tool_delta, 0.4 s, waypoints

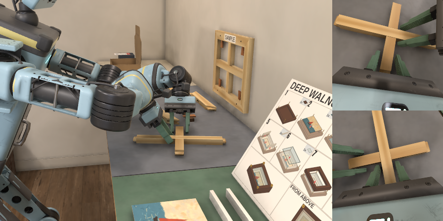R 13 439 1082, 57 82 -3, -4 -1 -100, 42. L 51 440 1154, -3 77 -63, -100 0 4, 42. Base. Camera 459, 0 30 95, 100 -1 0

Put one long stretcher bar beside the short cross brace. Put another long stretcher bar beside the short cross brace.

R513500440500500500500 L516500441500500500500
